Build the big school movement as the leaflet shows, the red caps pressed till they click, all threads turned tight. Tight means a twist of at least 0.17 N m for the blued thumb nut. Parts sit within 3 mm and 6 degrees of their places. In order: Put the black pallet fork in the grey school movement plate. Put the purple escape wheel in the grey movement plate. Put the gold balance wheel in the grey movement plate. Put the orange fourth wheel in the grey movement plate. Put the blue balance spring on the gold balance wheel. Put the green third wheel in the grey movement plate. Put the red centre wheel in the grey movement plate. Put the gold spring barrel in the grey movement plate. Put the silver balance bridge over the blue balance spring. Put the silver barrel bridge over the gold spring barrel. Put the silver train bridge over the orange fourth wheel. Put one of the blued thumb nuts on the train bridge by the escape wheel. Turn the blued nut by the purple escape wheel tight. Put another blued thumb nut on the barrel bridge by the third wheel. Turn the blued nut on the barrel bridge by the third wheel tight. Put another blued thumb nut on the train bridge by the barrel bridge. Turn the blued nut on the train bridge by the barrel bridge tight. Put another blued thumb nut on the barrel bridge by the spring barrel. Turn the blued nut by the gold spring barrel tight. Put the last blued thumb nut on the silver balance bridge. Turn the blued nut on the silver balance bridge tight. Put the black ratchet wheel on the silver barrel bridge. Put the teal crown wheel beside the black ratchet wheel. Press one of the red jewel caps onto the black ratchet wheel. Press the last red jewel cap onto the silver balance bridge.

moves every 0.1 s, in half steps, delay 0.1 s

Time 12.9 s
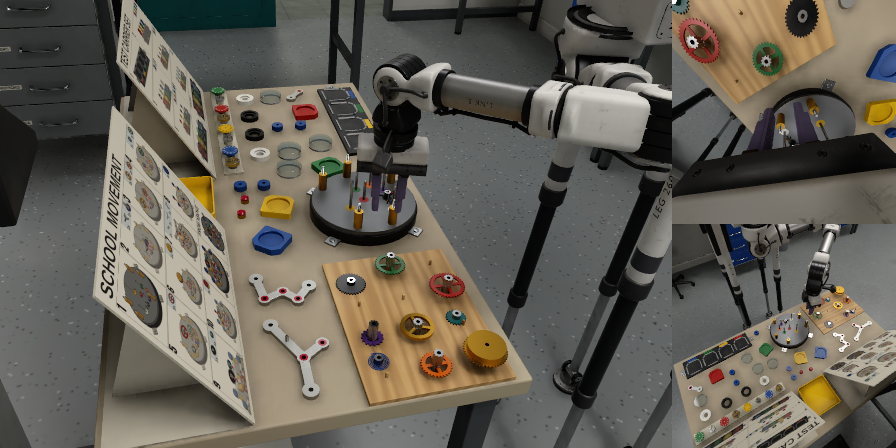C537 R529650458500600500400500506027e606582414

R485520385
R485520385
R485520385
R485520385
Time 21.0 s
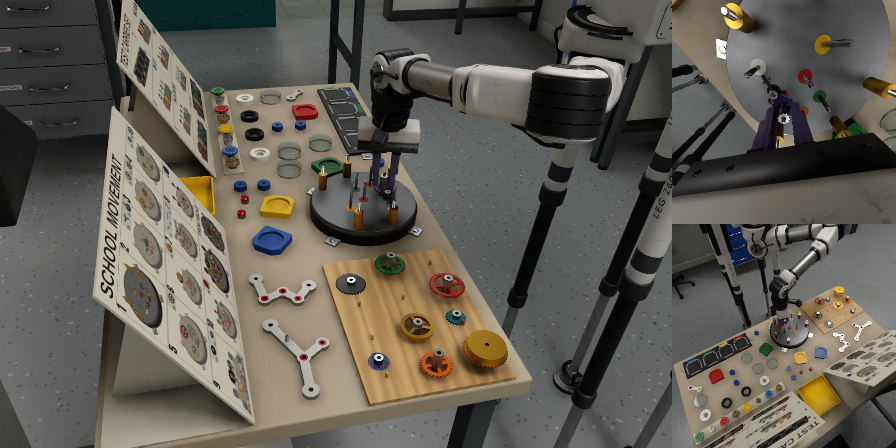C537 R531661498500600500400500506020e576580423

R500442497500500500507
R500436490
R501450476
R503474447
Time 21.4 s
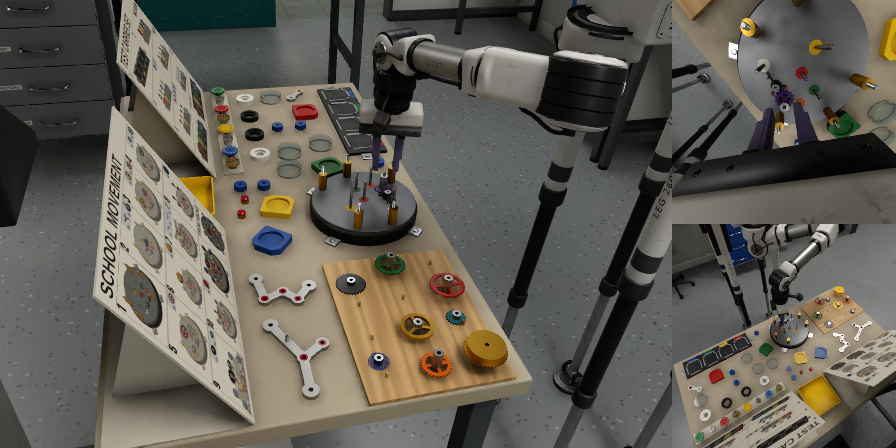C537 R531650496500600500400500506027e581575423

R507490419e574512466
R508498398
R508500388
R507502382
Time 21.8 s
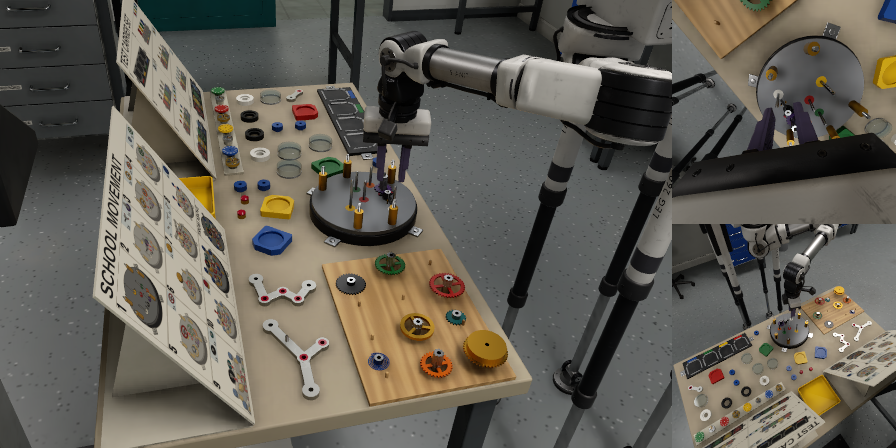C537 R533648477500600500400500506027e598577416

R510504382
R509512380
R509522383
R508528385500500500500e564534489
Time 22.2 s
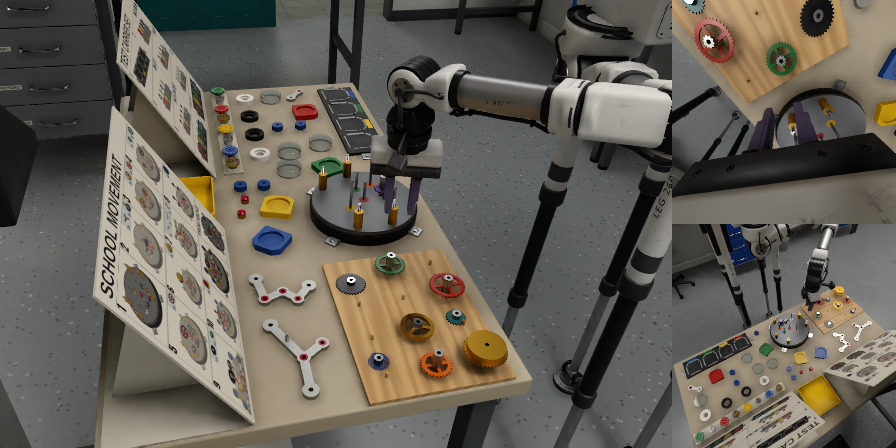C537 R535650456500600500400500506027e612580414

R508528385
R509528383
R509528383
R508528388499500502500
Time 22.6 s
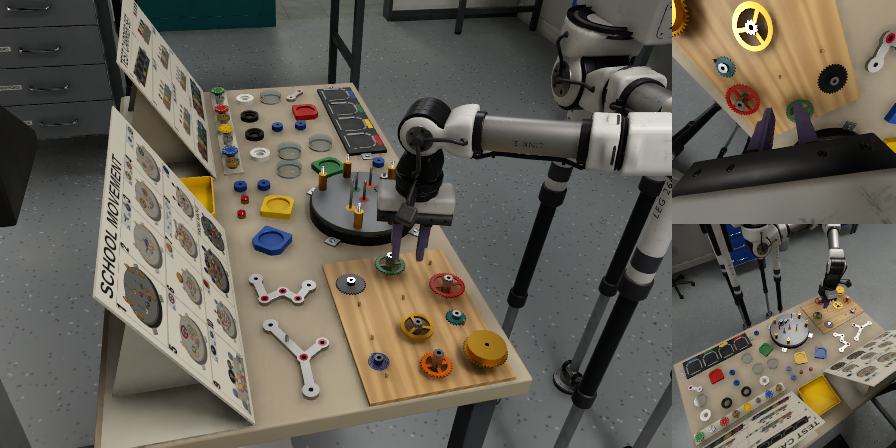C537 R537656433500600500400500506027e623586412

R507526392
R508522408
R505516428
R503508460
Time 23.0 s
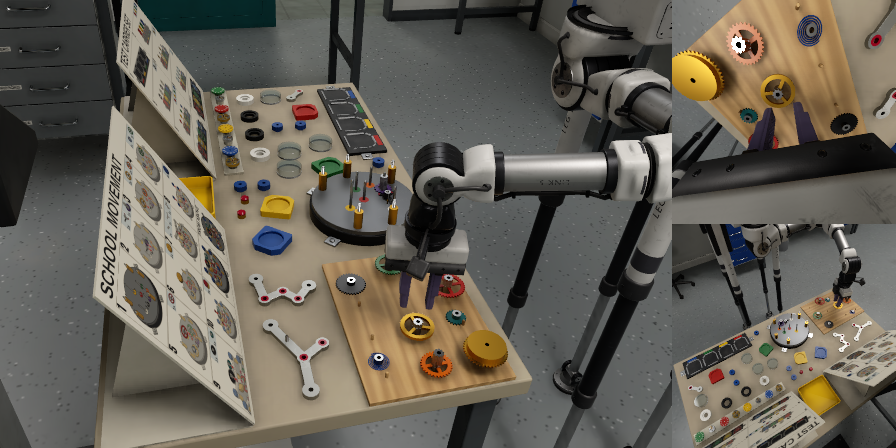C537 R539660413500600501400500506027e628590412

hold
hold
R500500500
hold
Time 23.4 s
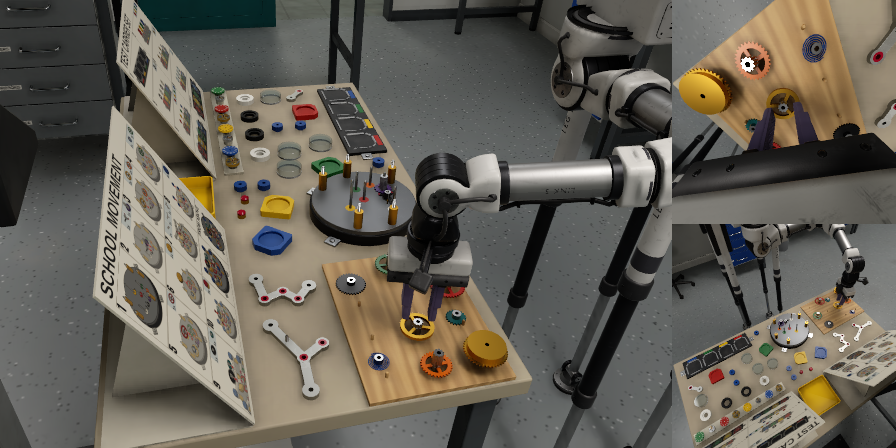C537 R539661410500600500400500506027e629591412

R500506500
R502512504
R502520504
R502522501
R500520500
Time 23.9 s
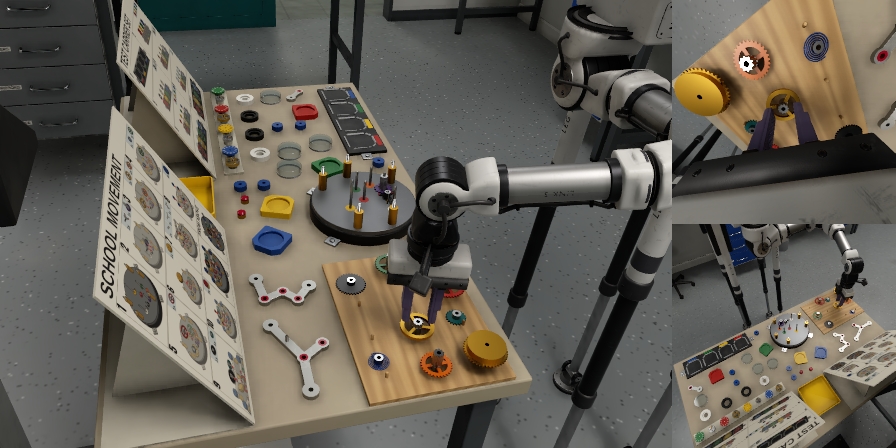C537 R539663410500600500400500506027e629591412

R500514500
R500508500
hold
hold
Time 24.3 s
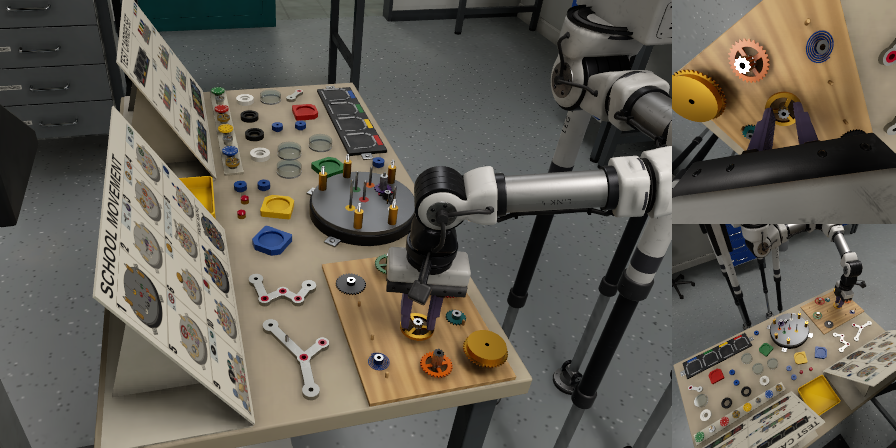C537 R540666410500600500400500506027e629593412

R500500500500500500473
hold
hold
hold
hold
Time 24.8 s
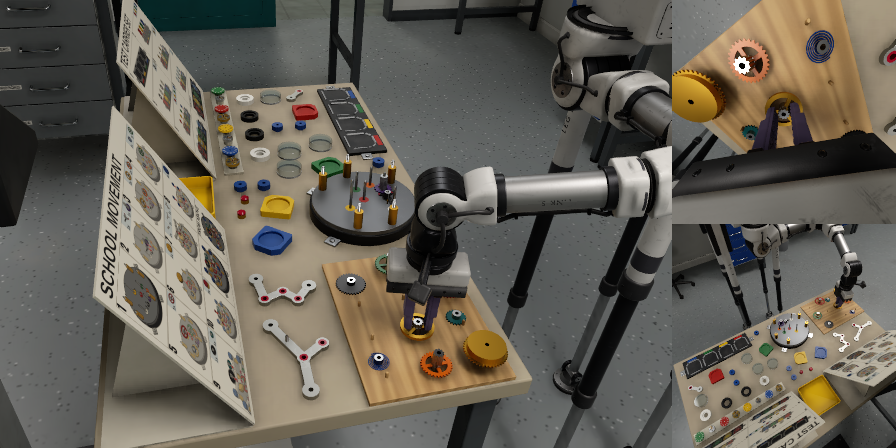C537 R540667410500600500400500506013e629593412

hold
R500498500
R500490500
R500478500
R500464500
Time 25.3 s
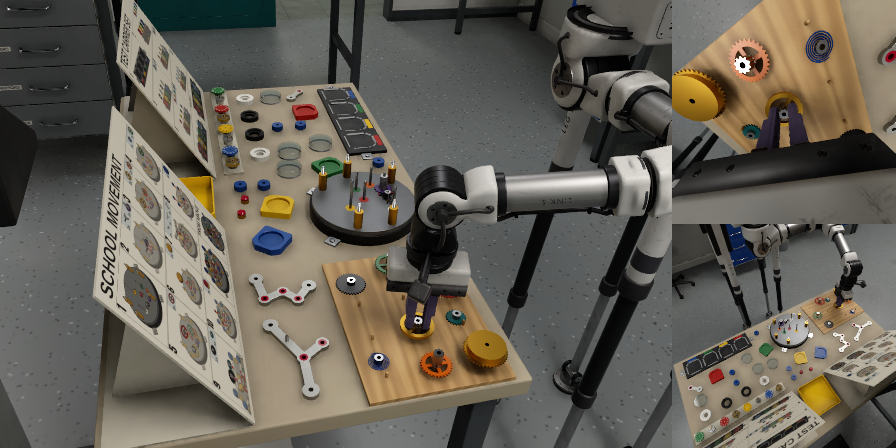C537 R539665410500600500400500506013e629592412

R500460500
R500470500
hold
hold
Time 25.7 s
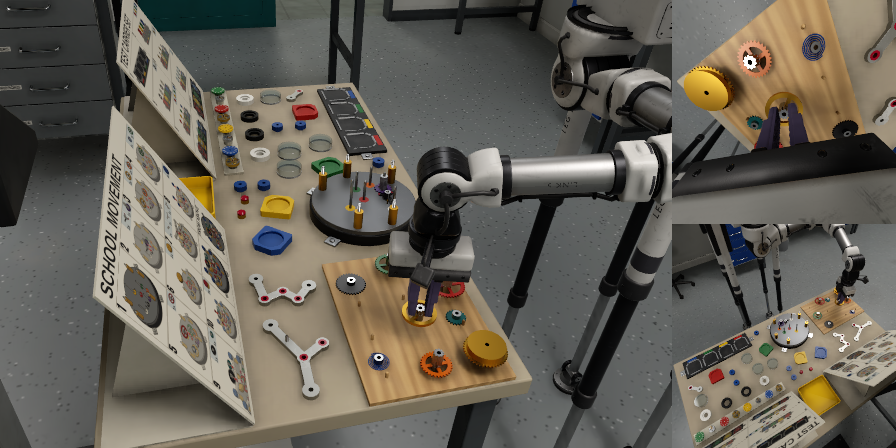C537 R540659410500600500400500506013e629589412

hold
R497492533
R496482568e494492501
R494472596
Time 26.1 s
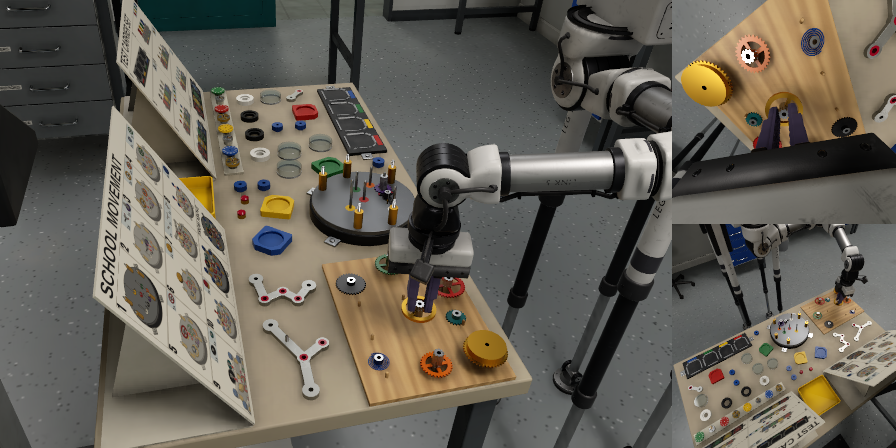C537 R539658414500600500400500506013e629589412

R495470605
R496470610
R495470612
R495470612
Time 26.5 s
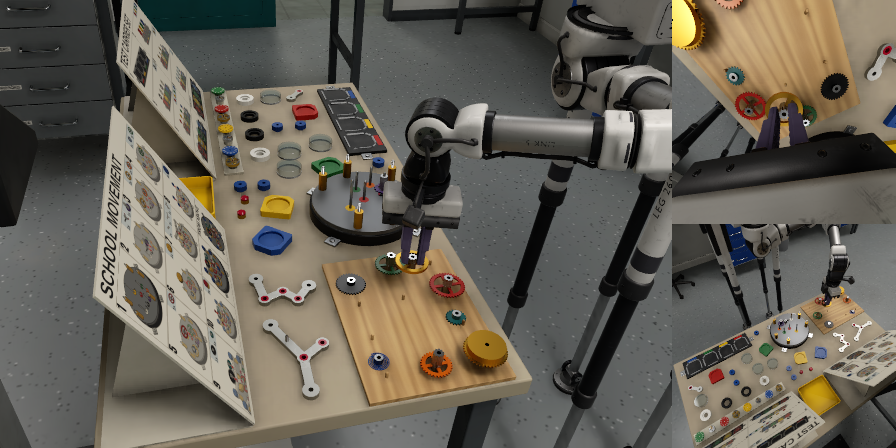C537 R538652438499600499400500506013e624583413

R495470612
R495472612501500498500
R493472611
R493480611e429482511
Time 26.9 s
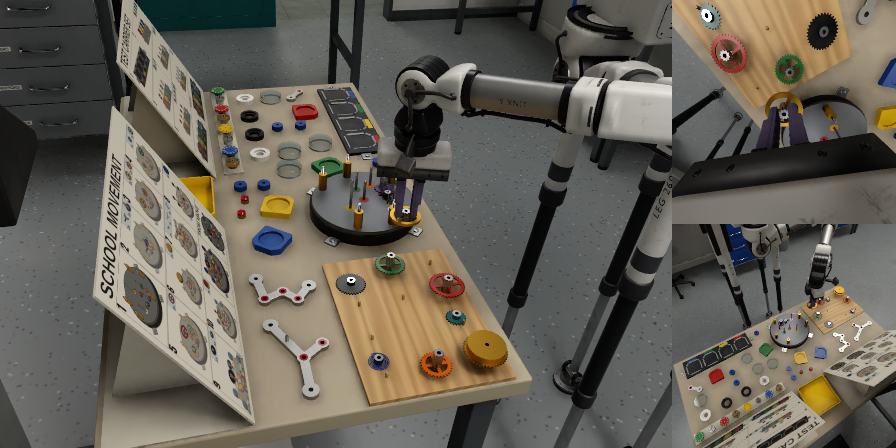C537 R536646460500600499400500506013e613577414

R496490608
R496500593
R496504570
R499510547
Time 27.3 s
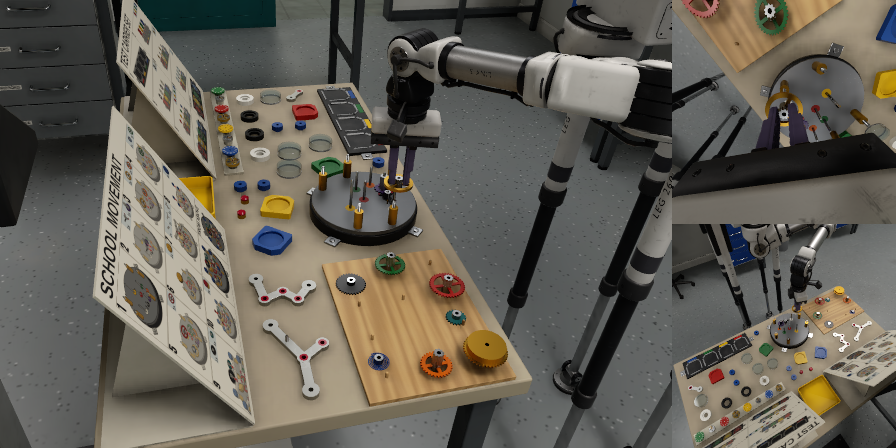C537 R535645477500600500400500506013e602575416

R498514529
R499516514
R499518504
R500522500
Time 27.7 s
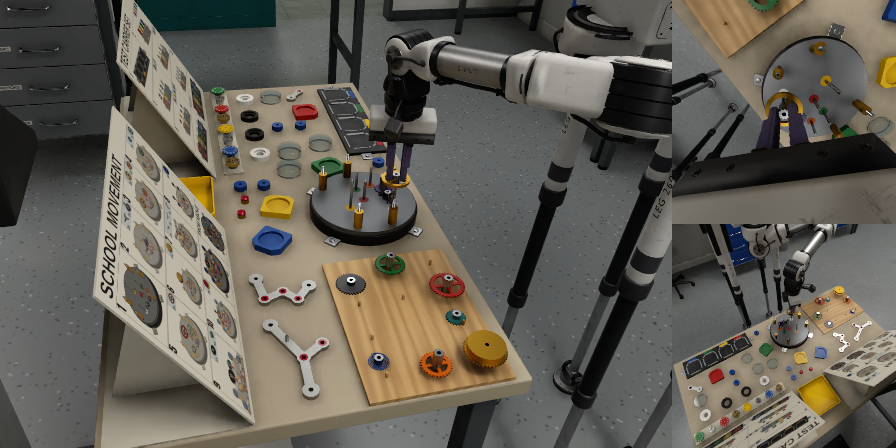C537 R534648483500600500400500506013e596574418

R500526500
R500530500
R500530500
R500530500
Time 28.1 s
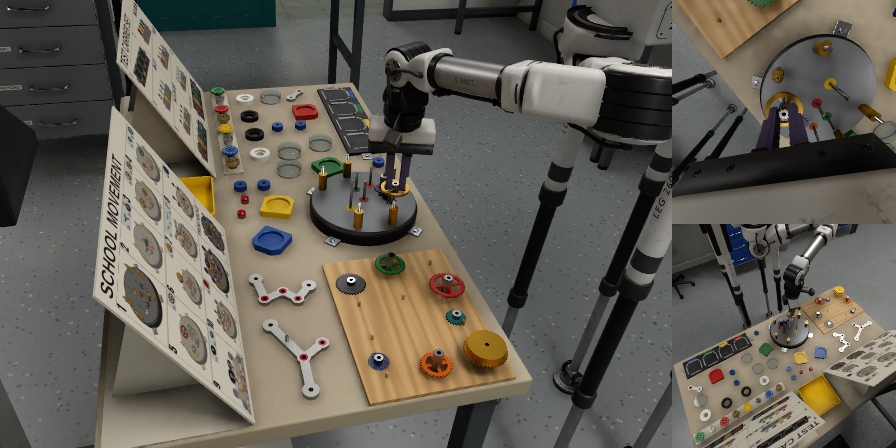C537 R535653482500600500400500506013e595576417

R500530500
R500530500
R500528500
R500520500
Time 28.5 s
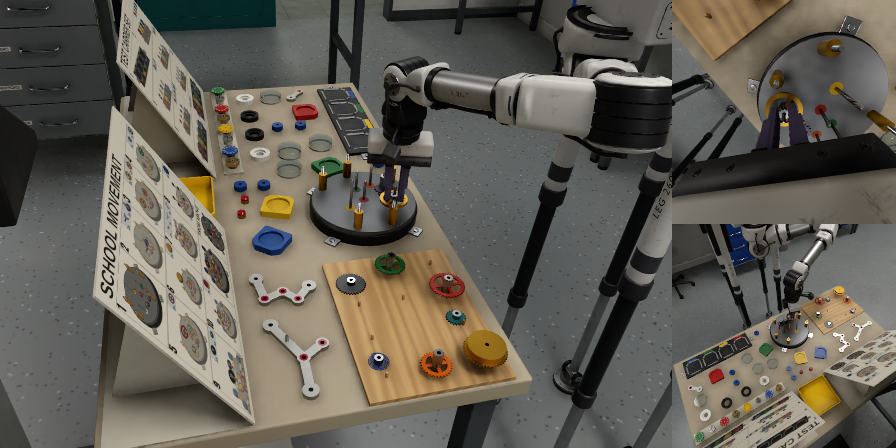C537 R535660482500600500400500506013e593580417

R500512500
hold
hold
R500502500500500500510
R500502500500500500508
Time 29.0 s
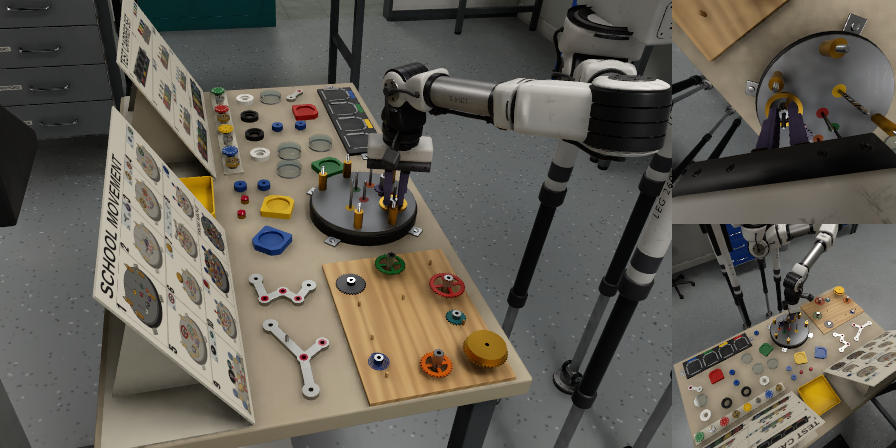C537 R535661482500600500400500506013e593580417

hold
hold
R500496500
R500470500
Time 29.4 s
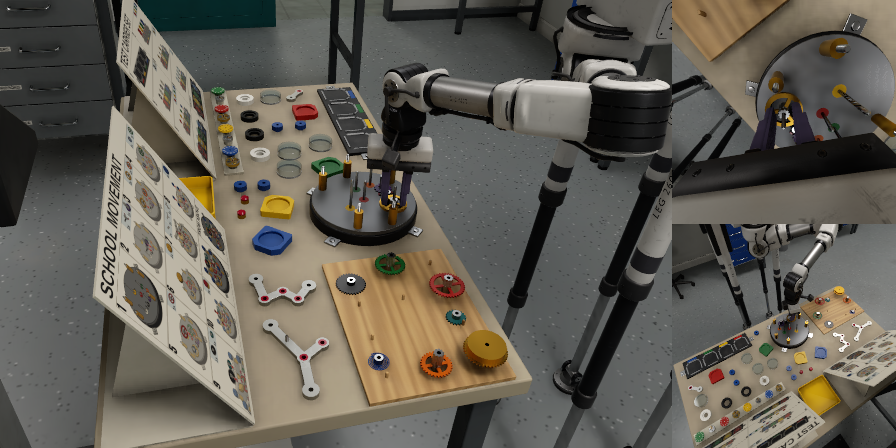C537 R535661482500600500400500506021e593580417

R500442497500500500506
R501434488500502500500e524480501
R502448474500504500500e534488496
R503470447501508498500e553502487
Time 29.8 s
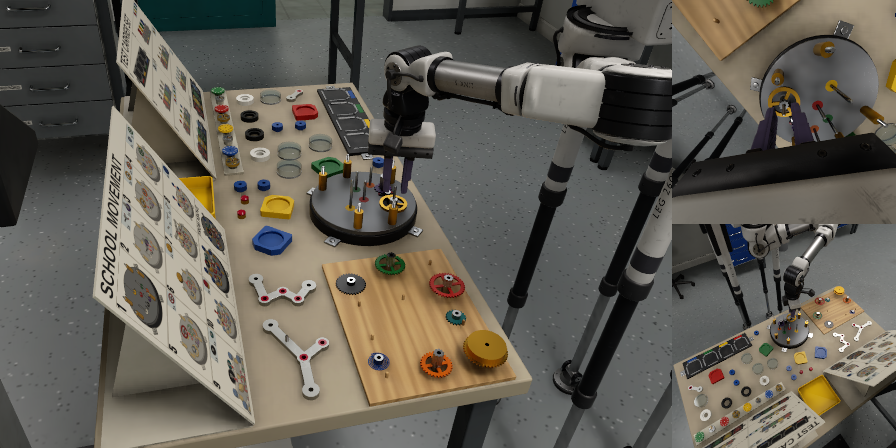C537 R535652482499600500400499506021e596576417

R507488419500514500500
R511500397500520500500
R512506386500524500500
R511512380500526500500
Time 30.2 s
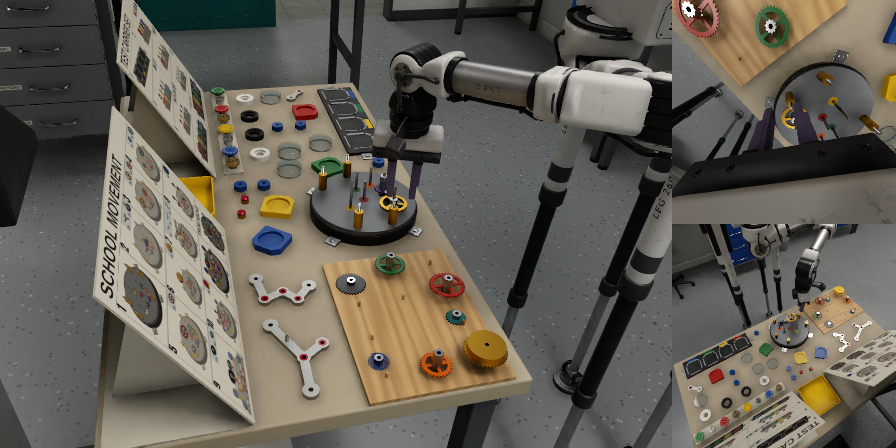C537 R536649467500600500401500515027e609578414

R511516380500530500500
R510518382499532502500
R510518382499534502500
R510516382497532500500
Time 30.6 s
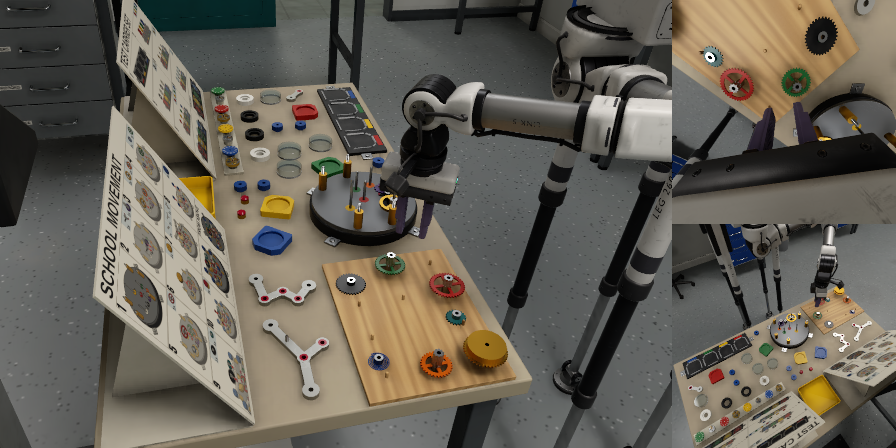C537 R539651444500600501406500534027e624584413

R510516382498532499500
R512516383499532502500e528528499
R512518383499530502500e524530498
R512516383499526502500
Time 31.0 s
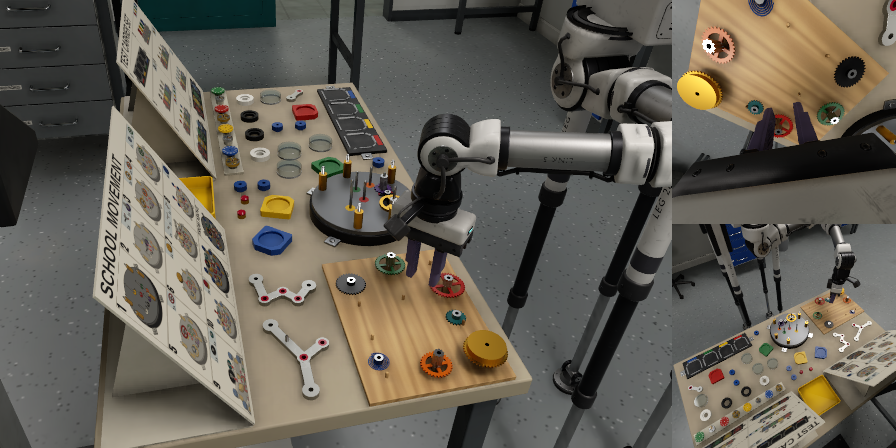C537 R542655420500600500416500554027e631589413

R511516387498522499500
R509514403498518499500
R506510426499512502500
R502504458499506502500
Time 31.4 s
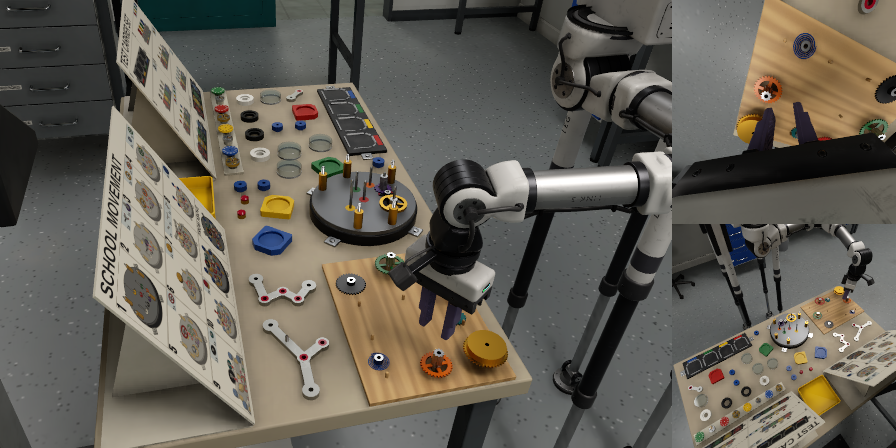C537 R544658398501600501425500567027e633593412

hold
hold
hold
hold
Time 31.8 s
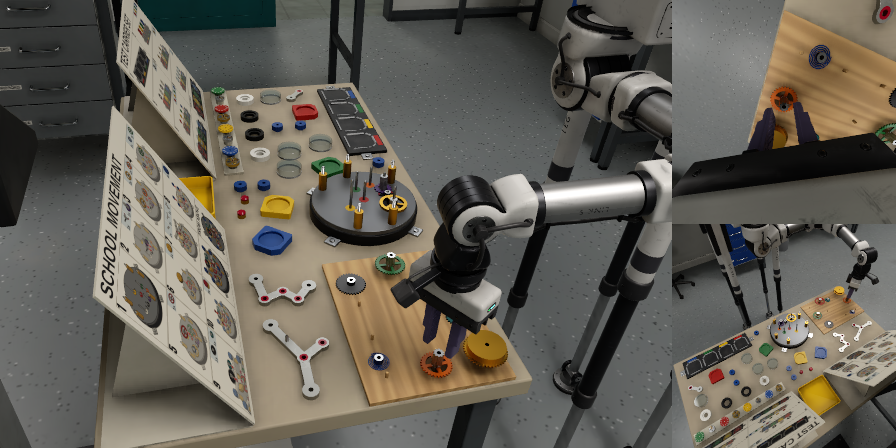C537 R545658393500600500427500569027e633594412

R500510500
R500518500
R499528502
R499528502
